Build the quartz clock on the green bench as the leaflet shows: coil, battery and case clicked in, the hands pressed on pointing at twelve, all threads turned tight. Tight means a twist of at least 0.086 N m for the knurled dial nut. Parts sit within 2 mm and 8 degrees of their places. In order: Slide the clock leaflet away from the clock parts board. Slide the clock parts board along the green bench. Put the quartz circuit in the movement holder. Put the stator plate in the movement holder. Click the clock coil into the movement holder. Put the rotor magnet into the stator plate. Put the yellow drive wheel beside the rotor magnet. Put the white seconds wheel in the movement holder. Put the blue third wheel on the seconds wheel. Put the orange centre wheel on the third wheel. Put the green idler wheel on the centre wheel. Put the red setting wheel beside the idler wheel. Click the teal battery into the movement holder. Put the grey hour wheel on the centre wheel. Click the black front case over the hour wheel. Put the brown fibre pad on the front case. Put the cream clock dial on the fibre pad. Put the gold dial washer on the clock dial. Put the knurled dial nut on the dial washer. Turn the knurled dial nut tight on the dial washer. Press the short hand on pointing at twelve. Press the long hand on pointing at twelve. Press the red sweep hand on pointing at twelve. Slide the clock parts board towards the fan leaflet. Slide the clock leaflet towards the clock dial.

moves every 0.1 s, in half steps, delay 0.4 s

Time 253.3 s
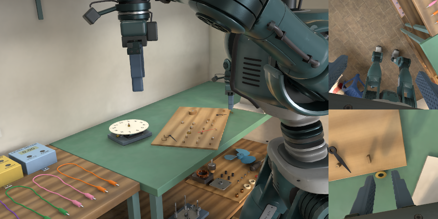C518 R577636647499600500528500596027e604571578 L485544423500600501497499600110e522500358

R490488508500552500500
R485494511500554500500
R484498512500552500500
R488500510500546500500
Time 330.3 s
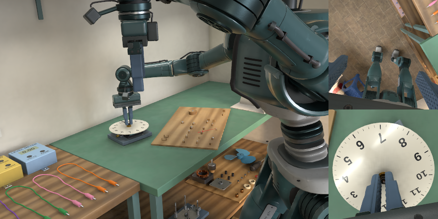C518 R456628584500600495405499468009e530566579 L486544423500600501497499600110e522500358

hold
R499502499
R499500499
hold
R499498499500500500500
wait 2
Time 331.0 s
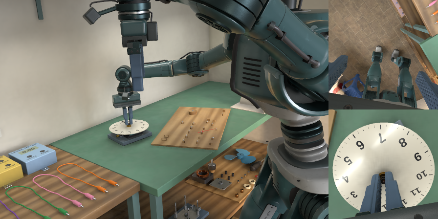C518 R456628584501600495405499468009e530566579 L485544423500600501497499600110e522500358

hold
hold
R499500499500500500510
R499500499500500500506
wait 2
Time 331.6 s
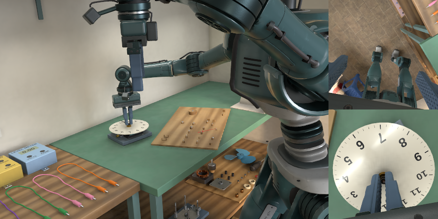C518 R456628584501600496405500468009e530566579 L485544423500600501497499600110e522500358

hold
R501500501
hold
hold
hold
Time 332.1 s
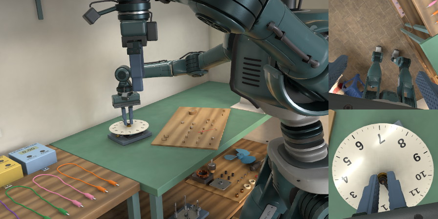C518 R456627584501600496405499468015e530566579 L485544423500600501497499600110e522500358

R500484500
R500472500500504500503
R501476501499522501500
R504488501500546500500
R506494500500574500500
R506496500500596500500
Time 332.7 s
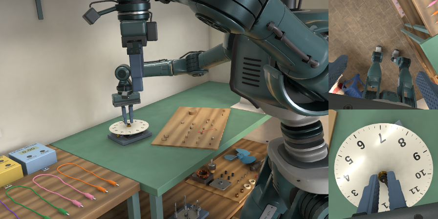C518 R456625584501600496405500468015e530566579 L485544423500600501497499600110e522500358

R506498503499606499500
R504498501497608500500
R504498501499608501500
R503498500500608500500e510502504
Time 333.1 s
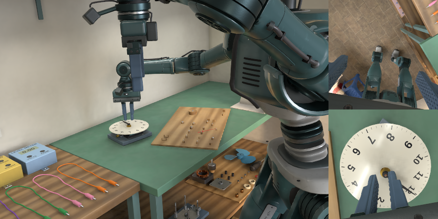C518 R457622584499600495401499510018e532565581 L485544423500600501497499600110e522500358

R501500501499608499500
R504500501497608500500
R507500501497608500500
R509498502499610499500
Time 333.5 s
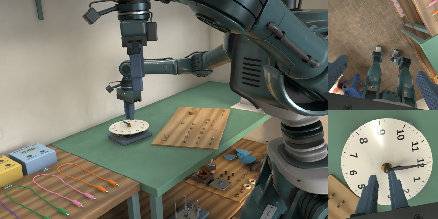C518 R458622584496600496439500579018e535567582 L485544423500600501497499600110e522500358

R511498502497608497500
R513498504497608500500
R519498503497608500500
R524498503497608500500e520504508
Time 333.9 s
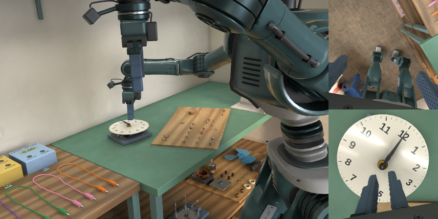C518 R459622585494600498506502600018e537568582 L485544423500600501497499600110e522500358

R531498504497608497500e526502510
R536500505497608497500
R544502505496608499500
R551500506496608499500
